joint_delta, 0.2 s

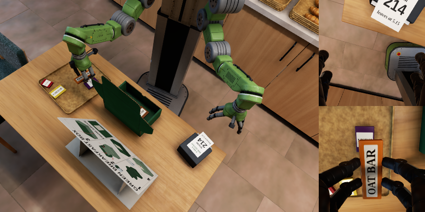R joints 12 -14 63 70 108 161 26, 470 -282 134, 1 -1 -100, 35 94 0, 29, tips 18 -23 146, 18 22 146, -18 22 146, -18 -23 146. L joints 35 -21 85 53 111 158 166, 404 426 173, 0 0 -100, 0 -100 0, 126, tips 18 74 147, 18 -74 147, -18 -74 147, -18 74 147. Torso joints 734. Base. Camera 966 220 1084, -47 -10 -88, -41 90 12

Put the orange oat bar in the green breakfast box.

R481378569553472530485485t500508498i500489497m500489497r500511497 L499502498500501499501500 B500500500
